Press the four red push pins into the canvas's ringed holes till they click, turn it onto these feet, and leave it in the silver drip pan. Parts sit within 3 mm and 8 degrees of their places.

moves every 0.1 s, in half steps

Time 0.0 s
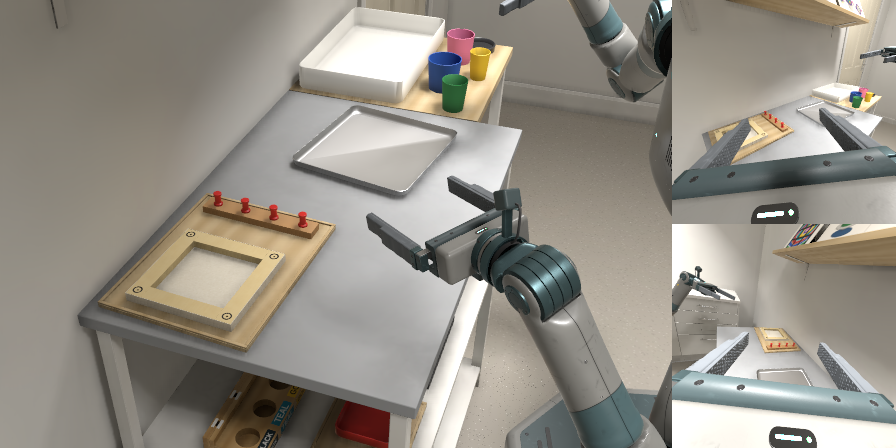C536 R568643641425515435434490574128e670699673 L527663491451516586585488551128e606721414

R502498499 L502498499
B500503500
B501511500
B503523500
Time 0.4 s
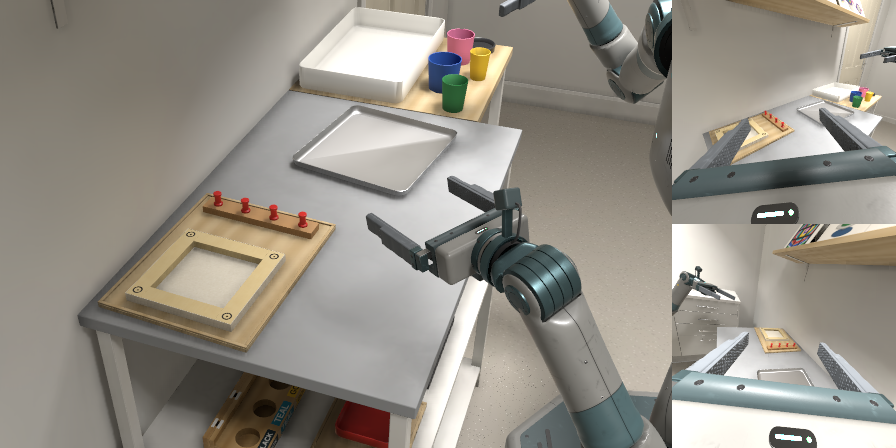C536 R568643640425515435434491574128e670699672 L527662489451516586585488551128e606721413

B505535500
R500494487 L500502487 B506546500
B507555500
B508561499
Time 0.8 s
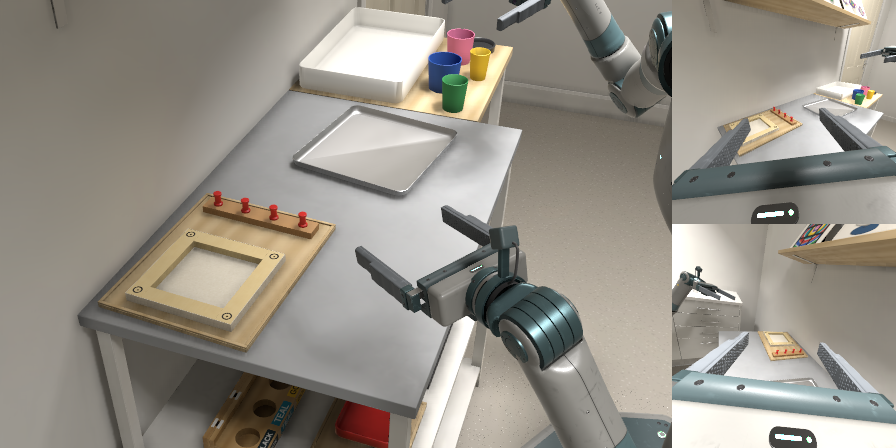C536 R563643619425515435434490574128e666699655 L522663468451516586585488551128e602721395

B508565499
B508568500
B508569500
B509567500
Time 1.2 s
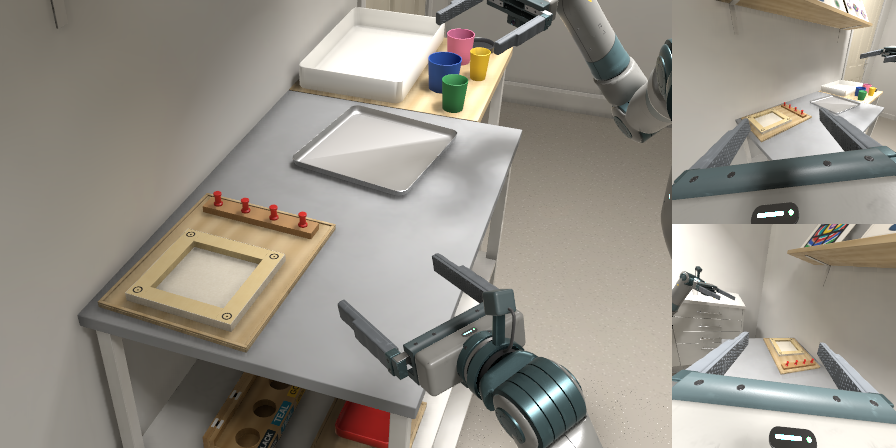C536 R558643592425515435434490574128e660699627 L516663441451516586585488551128e596721368

B508563499
B507557500
B506549500
B505540500
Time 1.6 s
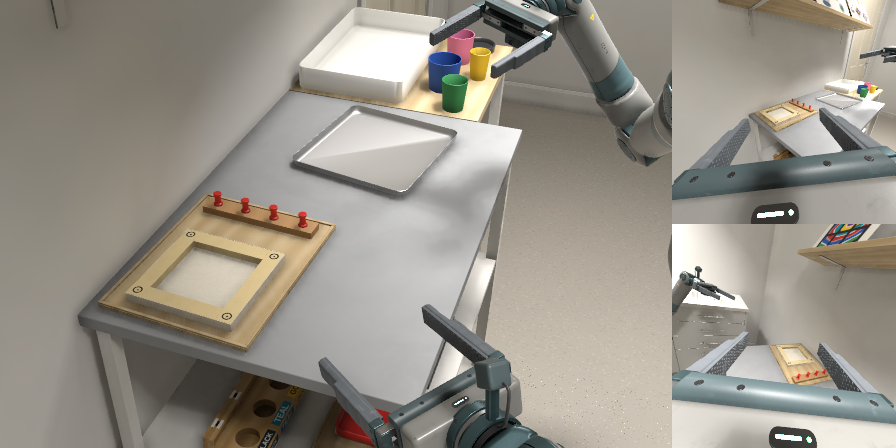C536 R553642569425515436434490574128e655699604 L512663418451515586586488550128e591721344

B504529499
B502517500
hold
hold
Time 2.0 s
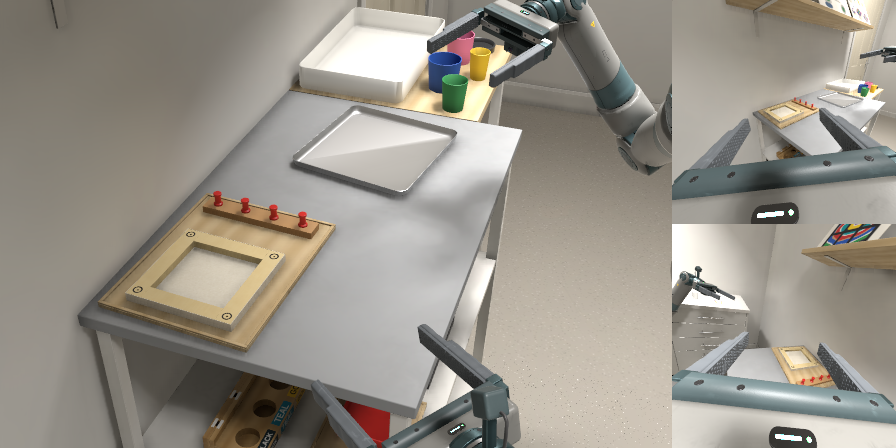C536 R552642563425515436434490575128e653699595 L510663412452516586586488550128e589721336

hold
hold
hold
hold
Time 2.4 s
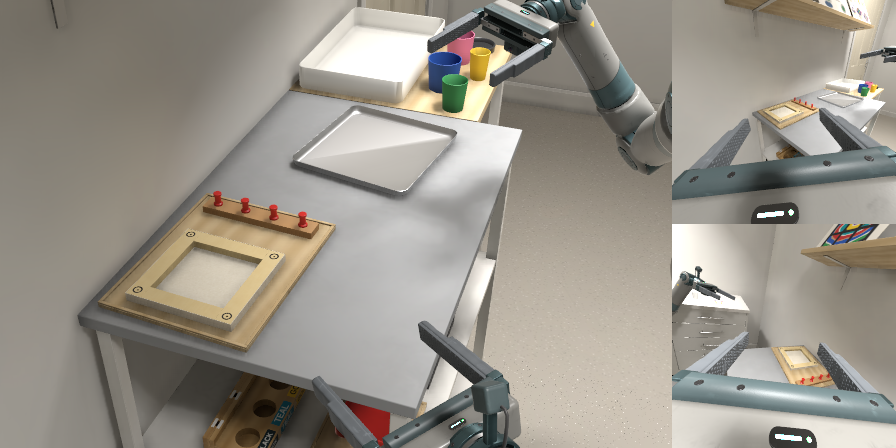C536 R552643564425515436434490574128e653699596 L510663413451516586585488550128e589721337

hold
hold
R486512497501504496494
R464528496501510491482
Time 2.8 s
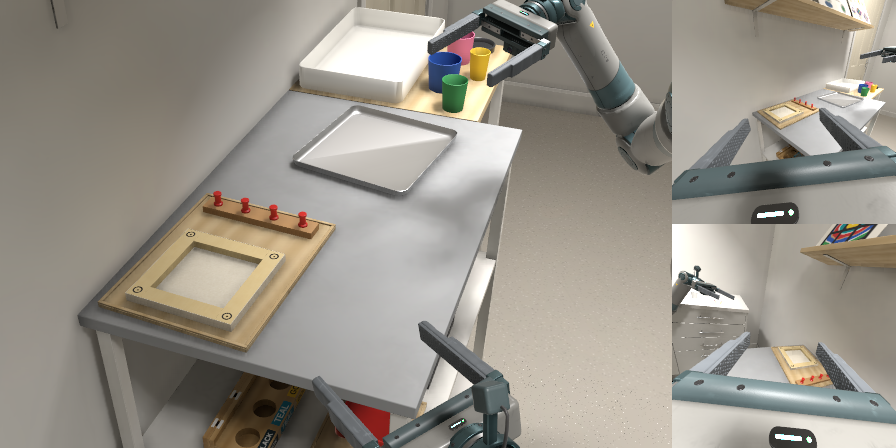C536 R550644563425516436435491575111e653699596 L510663413451516586585488550128e589721336

R435550492503520484500
R416568490505526479488
R402578489506530476500
R398582490506532475489
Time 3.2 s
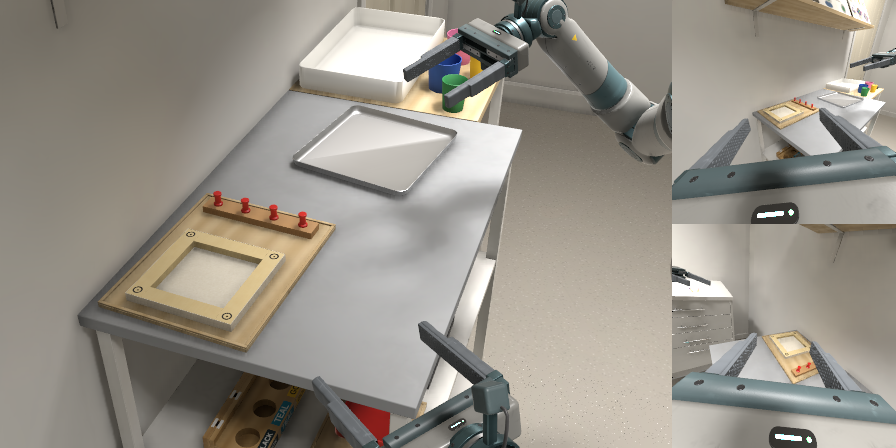C536 R536655562419527448445497584087e653695599 L510663413451516586585488551128e589721336

R398584490506534475500
R399584492506534475487
R400582490506532475500
R403580491506532476489
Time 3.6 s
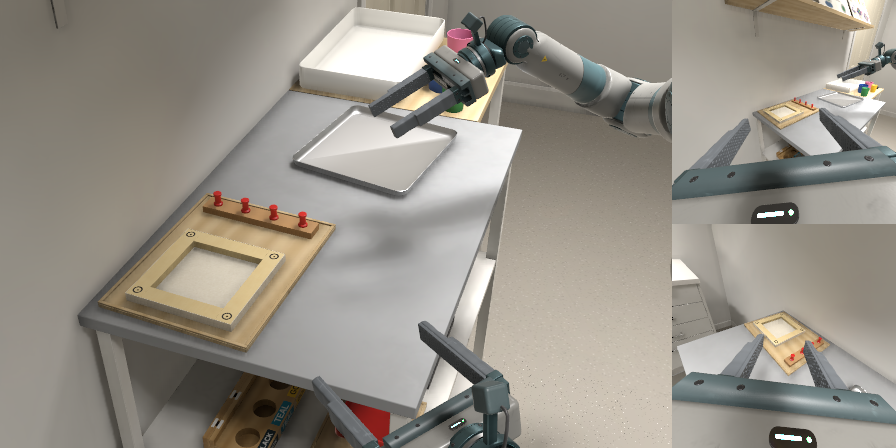C536 R518670560416541465462501592063e647685606 L510663413451516586585488551128e589721336

R408578493506530476500
R415574495507530478500e395486509
R418576496506530476489
R418584496504530477500
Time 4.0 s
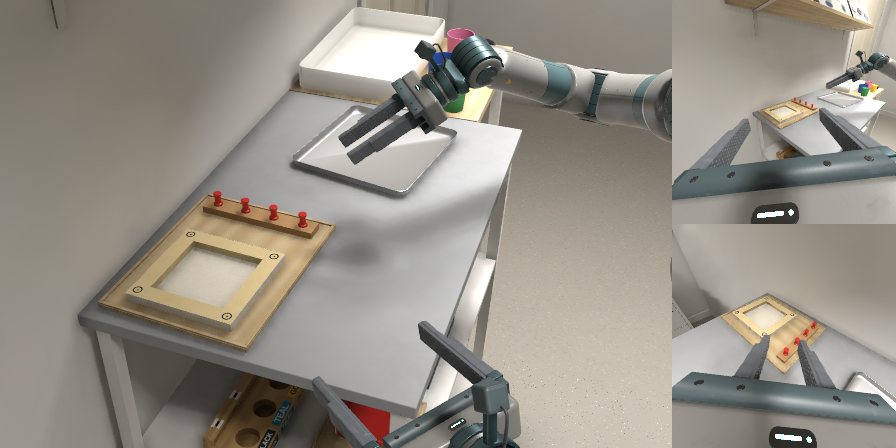C536 R503684559418554481478502598052e630680608 L510663413451516586585488551128e589721336

R420594495504530477491
R426602495506530476500
R441596496505526479497
R461580497505522483500
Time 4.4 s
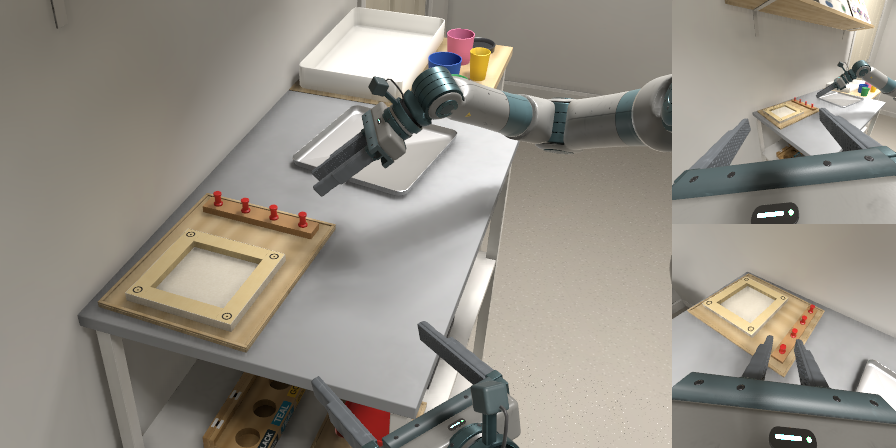C536 R490701558424565495495501600040e611692599 L510663413451516586585488551128e589721336

R479556501503514490500
R492528501
R498510501
hold
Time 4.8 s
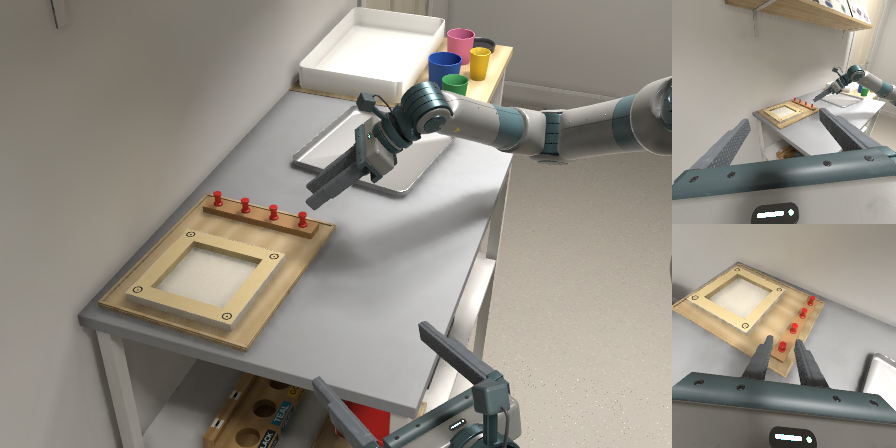C536 R489706559426567499499500600040e607695595 L510663413451516586585488550128e589721336

hold
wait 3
R504494499
hold
hold
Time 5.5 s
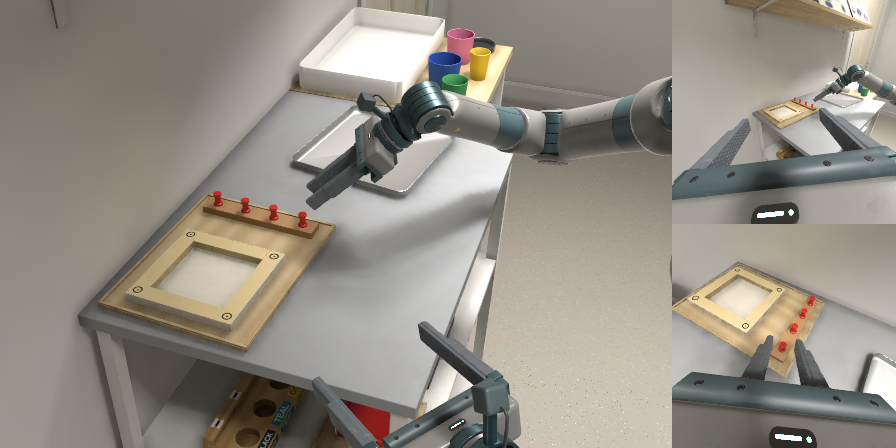C536 R489706558426567499499500600040e607695595 L510663413451516586585488550128e589721336

hold
hold
R494512500499500498500
R485528501
R477548500
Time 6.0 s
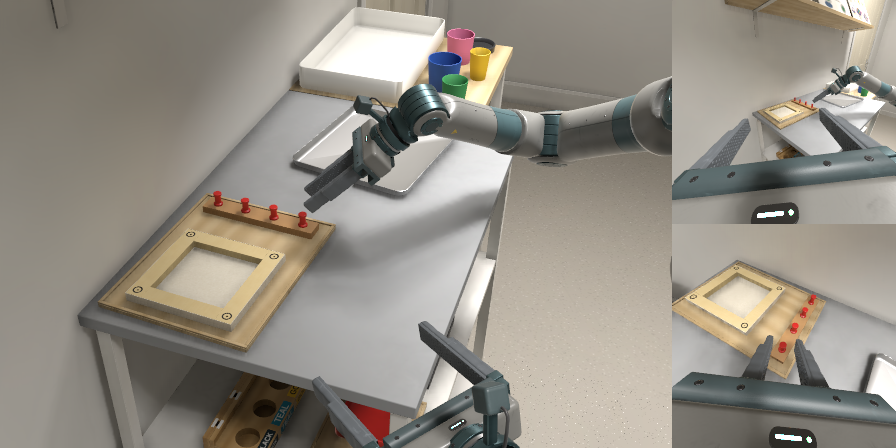C536 R487709559426568499499500600040e606696595 L510663413451516586585488550128e589721336

R472556500
R478554499
R485542499
R494526500
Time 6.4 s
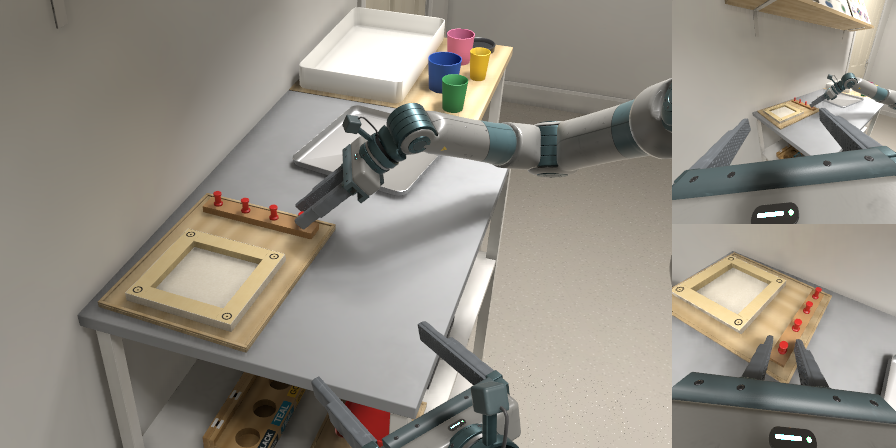C536 R483718559427568499499500600040e606700591 L510663413451516586585488550128e589721336

hold
hold
R502498499500502500490
R502498499
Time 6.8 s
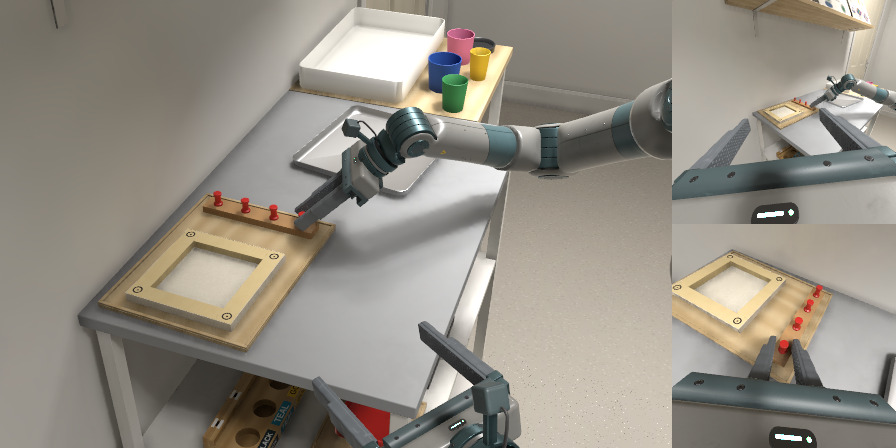C536 R483719559427568499500500600030e606701591 L510663413451516586585488550128e589721336

hold
hold
R502498499500500500470
hold
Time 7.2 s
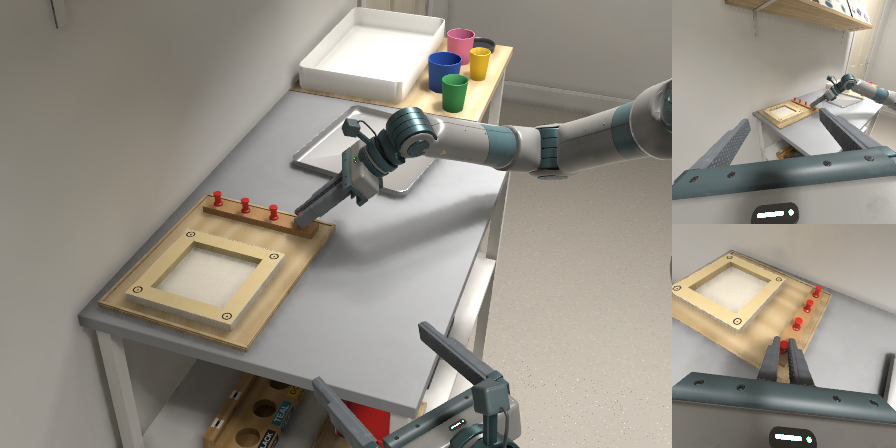C536 R483719559427568500500500600015e606701591 L510663413451516586585488550128e589721336

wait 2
R502496499
R502478499
R499456498
R485430488500498500500
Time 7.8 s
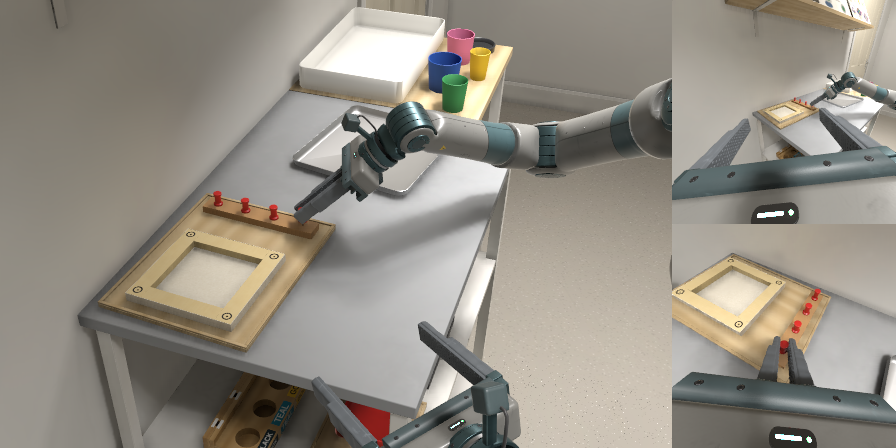C536 R483715559427568500500500600015e605700591 L510663413451516586585488550128e589721336

R466422476500494500500
R437440455500490500500
R413466438500488500500
R399488426500486500500
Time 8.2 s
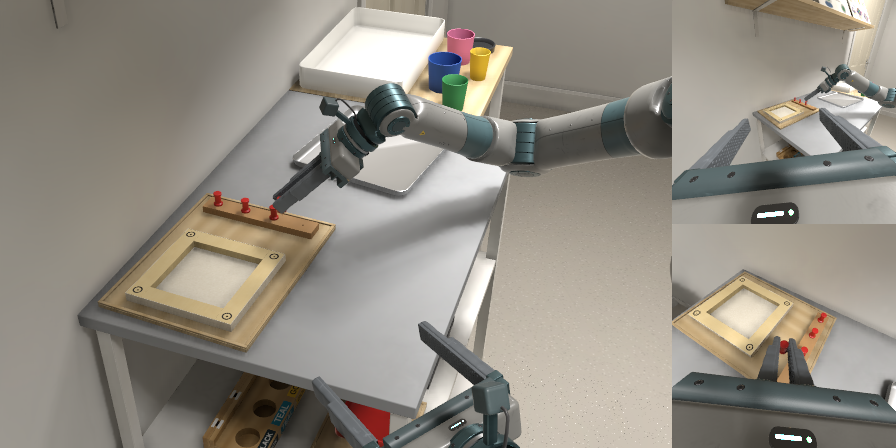C536 R472706551427568496494500600015e592697588 L510663413451516586585488551128e589721336

R393494422501486502500
R393494422501486502500
R393494422501486502500
R393494424501486502500
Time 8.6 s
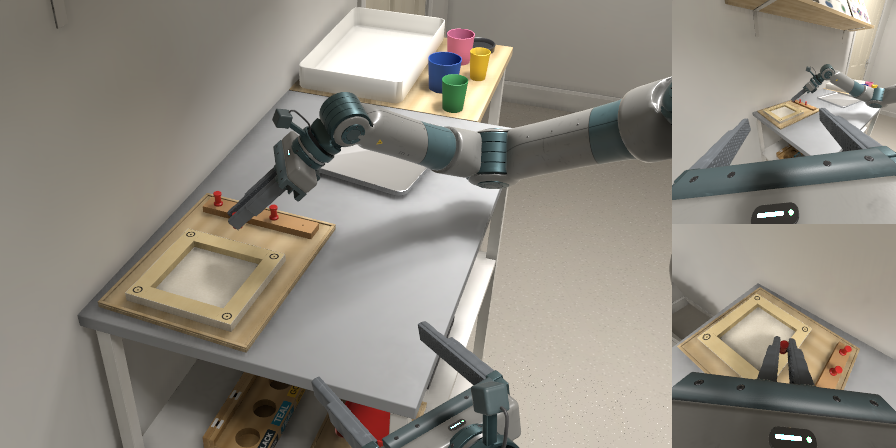C536 R453705537428568490486500599015e575696576 L510663413451516586585488550128e589721336

R393496424501486502500
R393496424499486503500
R393496424499486503500
R394496426501486502500
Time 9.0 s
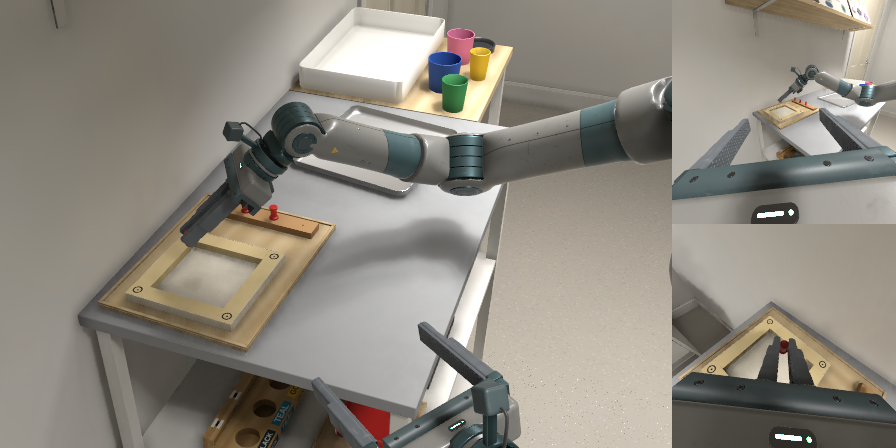C536 R434705524429568483477500597015e560691563 L510663413451516586585488551128e589721336

R396498425501488502500
R402508429501488502500
R415520437501490502500
R443534459
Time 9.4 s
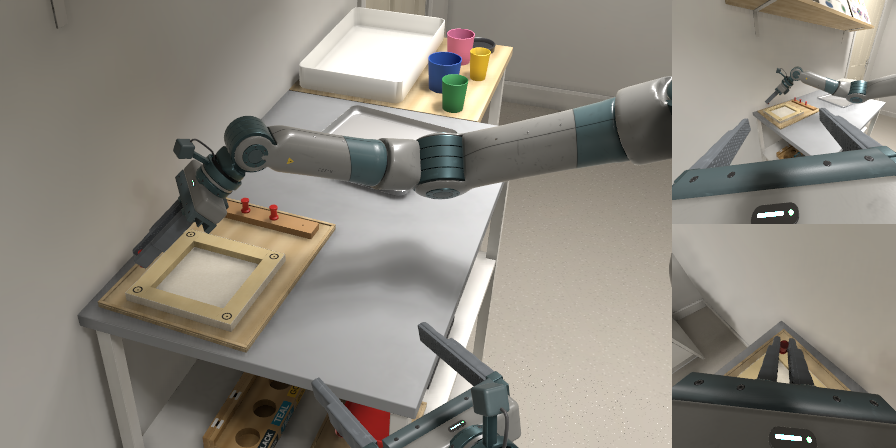C536 R418707512430568478470500595015e547683548 L510663413451516586585488551128e589721336

R471542479501496502500
R492534496
hold
R503504501498500501500
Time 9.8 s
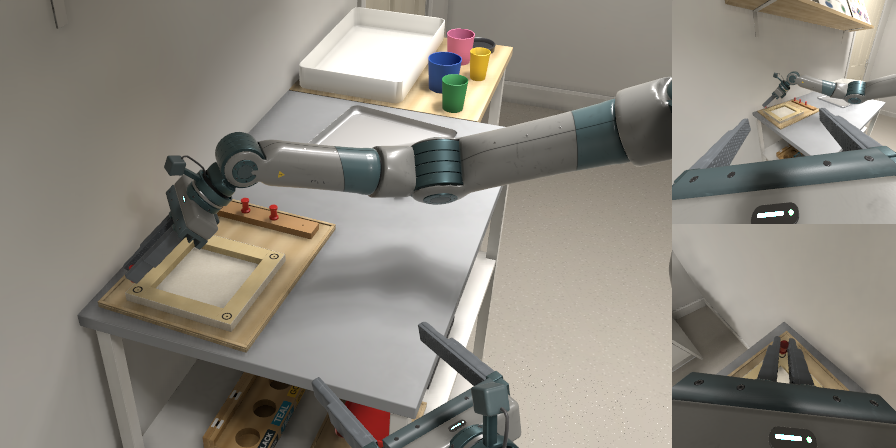C536 R416712510430568478469500595015e545682544 L510663413451516586585488550128e589721336

R503500501
hold
hold
R503502501
R501508502
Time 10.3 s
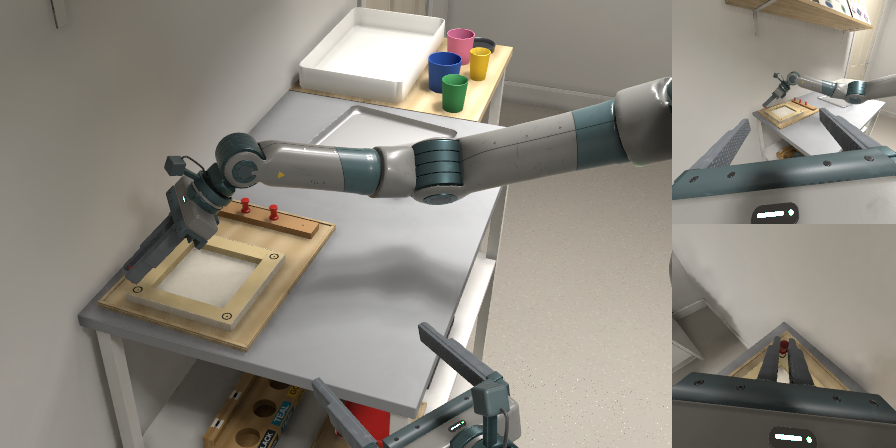C536 R415712510430568477469500595015e545683544 L510663413451516586585488550128e589721336

R501512502
R502512499
R503512501
R503512501
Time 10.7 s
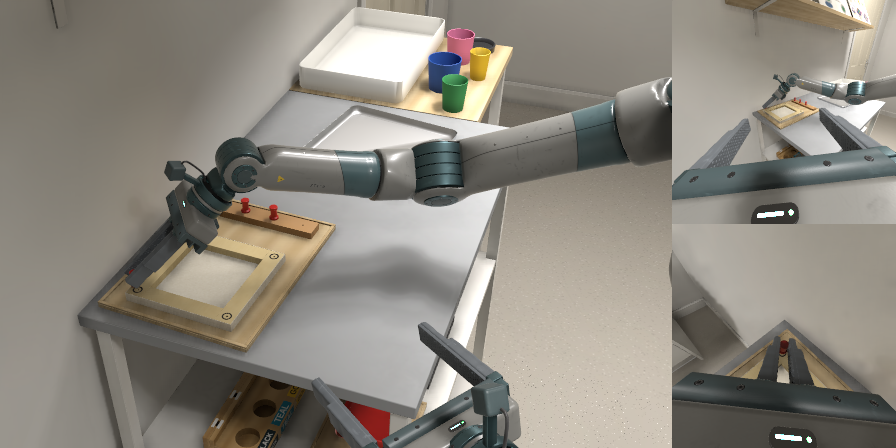C536 R415715510430568477469500595015e545683543 L510663413451516586585488550128e589721336

R503512501
R503512501
R503516501
R503518501
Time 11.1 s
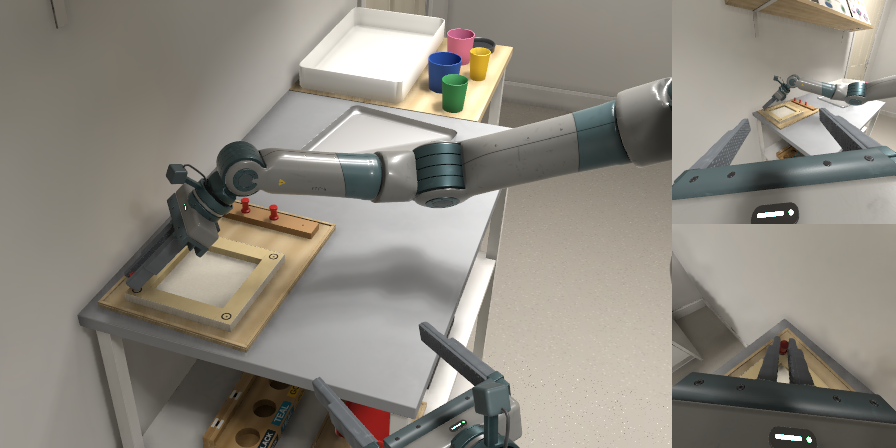C536 R415716510430567477469500595015e545684543 L510663413451516586586488550128e589721336

R503520501
R503524501
R503528501
R503532501
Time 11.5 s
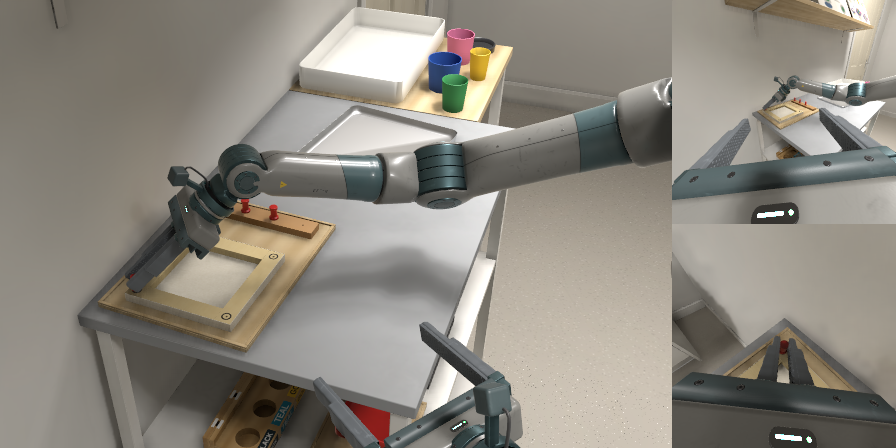C536 R415717510429566477469500595015e546685543 L511663413451516586586488550128e589721336

R503536501
R501500502500500500500
R501500502501500497500
hold
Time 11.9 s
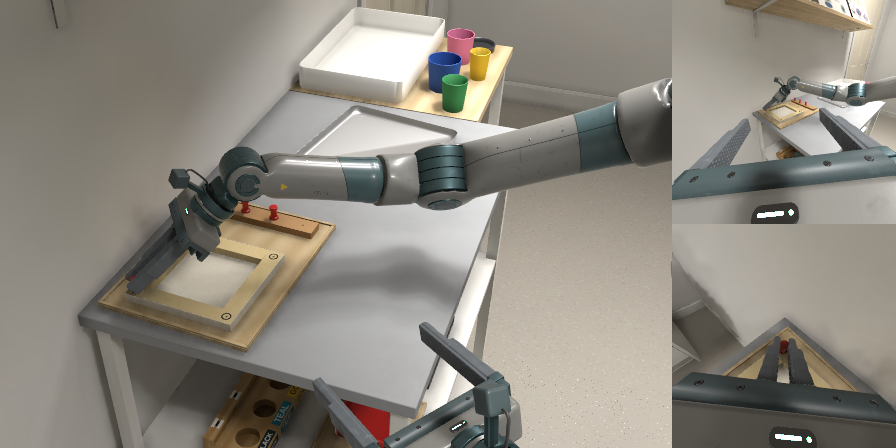C536 R415718510429566477469500595015e546685543 L510663413451516586585488550128e589721337

hold
hold
hold
R503500501500500500525
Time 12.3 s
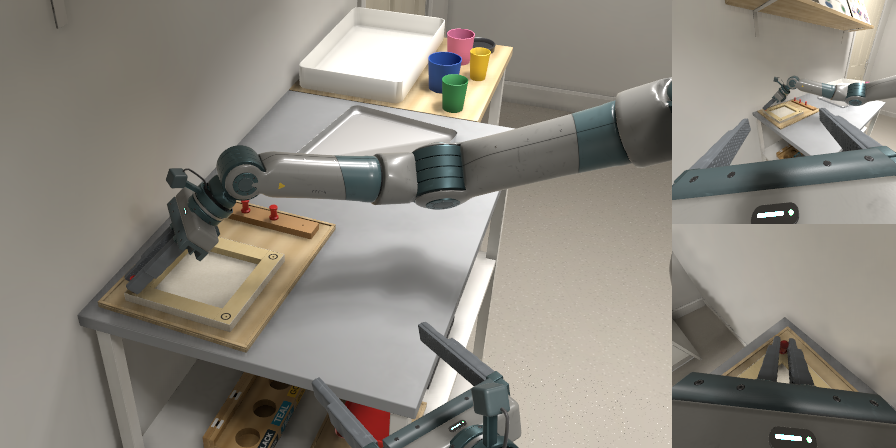C536 R415718510429567477469500595015e545684543 L510663413451516586585488550128e589721336

R504502501499500498500
hold
hold
hold
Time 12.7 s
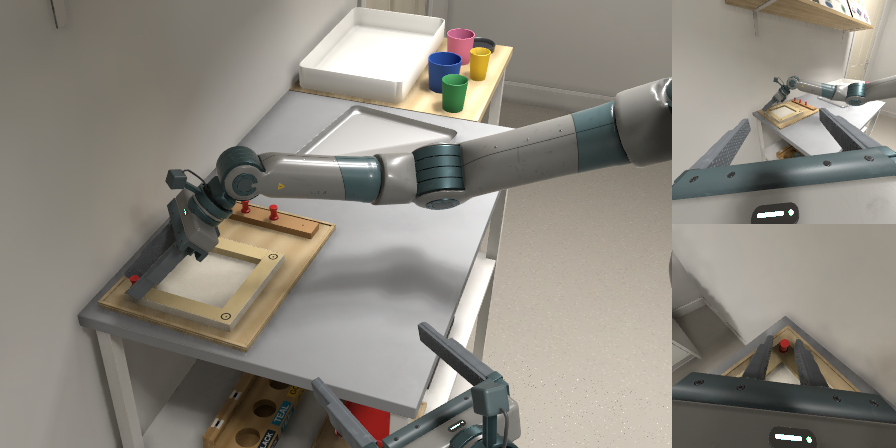C536 R415719510430568477469500595040e545684543 L510663413451516586585488550128e589721336

R504482501
R505464502
R519442512500502500500
R539430531500504500500
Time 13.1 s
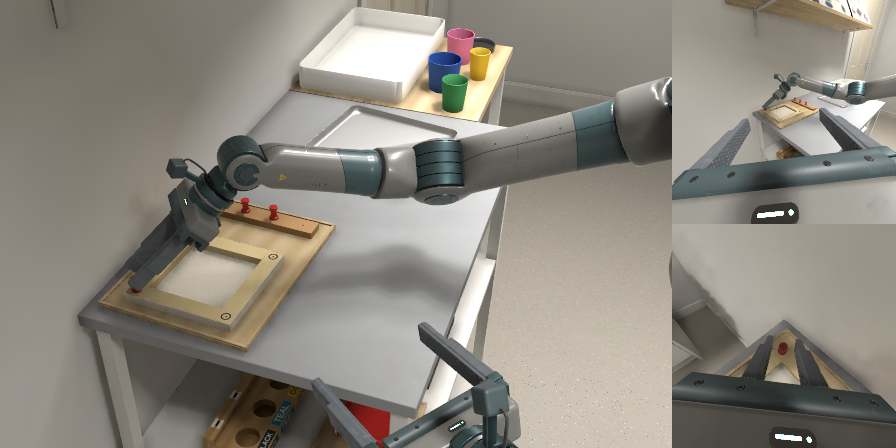C536 R417712511430568478470500595040e545683544 L510663413451516586585488550128e589721336

R564440551500508500500
R584466572500512500500
R596490582500514500500
R601502589500514500500
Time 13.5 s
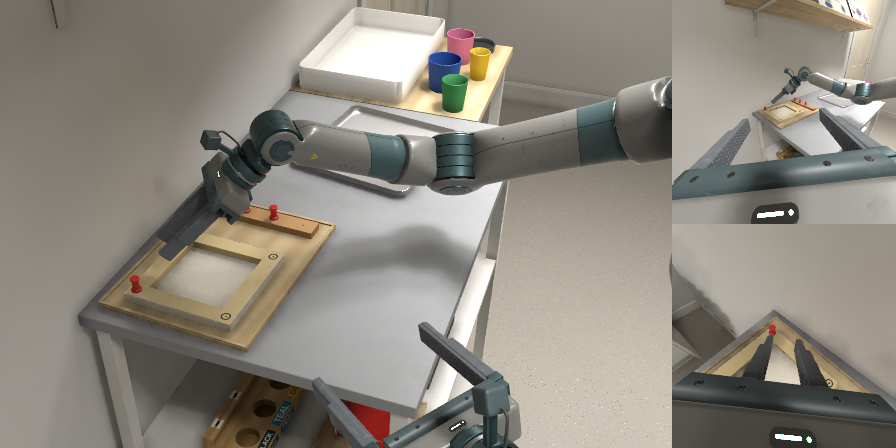C536 R430707523428568483477500597040e554687558 L510663413452516586586488550128e589721336

R601504591499514498500
R601506591499514498500e583532574
R603506588499516498500
R603506588500516500500
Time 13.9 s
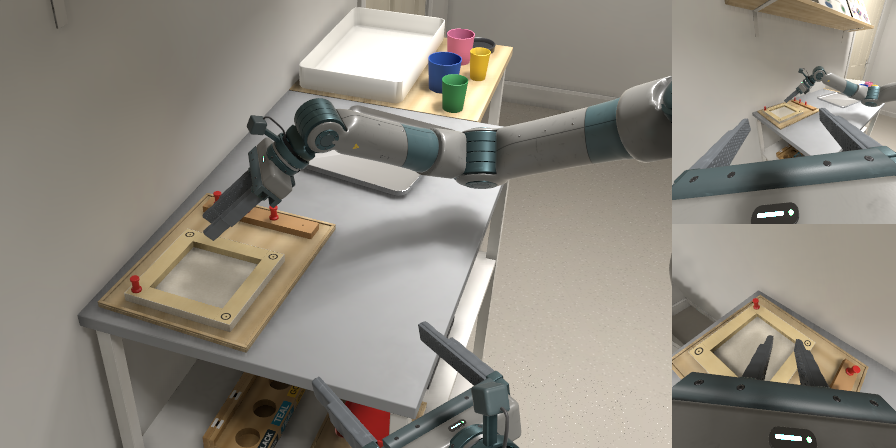C536 R447707538427568489485500599040e568693572 L510663413452516586586488550128e589721336

R601504589500516500500
R601504591500514500500
R601504589499514498500
R601506589499514498500
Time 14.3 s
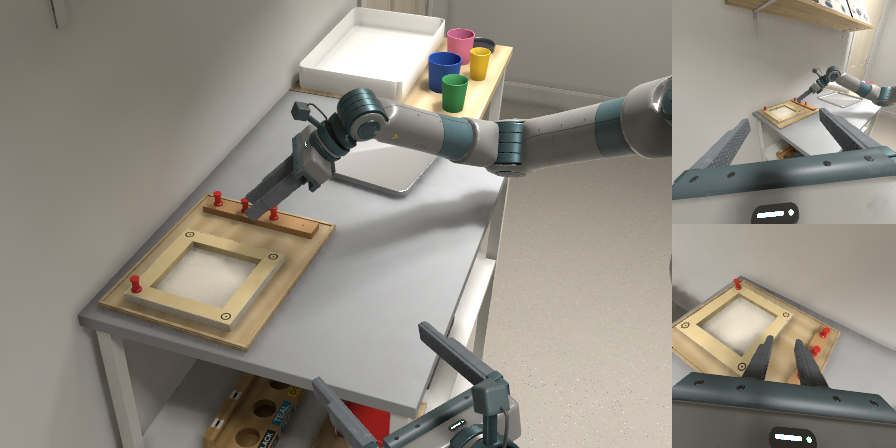C536 R464708554426567496494500600040e584695584 L510663413452516586586488550128e589721336

R588504577499514498500
R571504561
R545502537502506499500
R524502519
